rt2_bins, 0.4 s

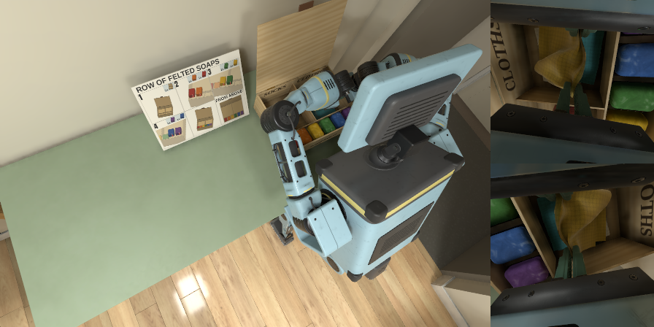R 451 -206 921, 17 5 -99, 98 -10 16, 5. L 464 -111 923, 18 -9 -98, -95 26 -19, 9. Base. Camera 154 548 1868, 22 -23 -95, -48 -87 10

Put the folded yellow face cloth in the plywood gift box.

0 119 128 109 130 141 133 243 117 128 109 130 140 123 240 128 128 128
